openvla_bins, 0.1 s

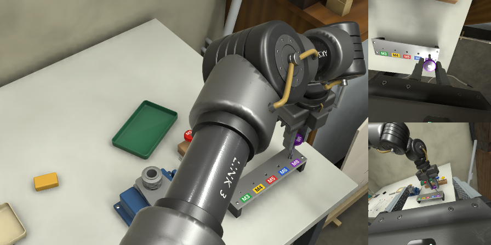R 391 23 824, -80 -41 44, 59 -43 68, 110. L 228 34 979, -1 66 75, 83 -41 37, 29. Camera 856, 1 -66 -75

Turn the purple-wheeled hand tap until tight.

128 128 128 128 128 128 255 128 128 128 128 132 132 102
